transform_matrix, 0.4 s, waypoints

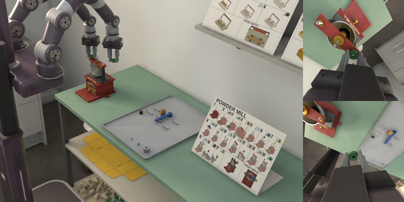R 460 -139 1148, 1 0 -100, 63 -78 0, 28. L 490 133 1060, 0 0 -100, -59 80 0, 27. Base. Camera -819 -2027 2276, 54 66 -52, 78 -63 0
right matrix: 0.777 0.629 0.006 0.460 0.629 -0.777 0.002 -0.139 0.007 0.002 -1.000 1.148; gripper: 0.028
left matrix: -0.805 -0.593 0.005 0.490 -0.593 0.805 0.004 0.133 -0.006 0.000 -1.000 1.060; gripper: 0.027
base: 0.000 0.000 0.000

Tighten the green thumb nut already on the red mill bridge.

right matrix: 0.777 0.629 0.007 0.460 0.629 -0.777 0.004 -0.140 0.008 0.001 -1.000 1.148; gripper: 0.001
left matrix: -0.982 -0.189 -0.008 0.490 -0.189 0.982 0.001 0.133 0.008 0.003 -1.000 1.060; gripper: 0.000
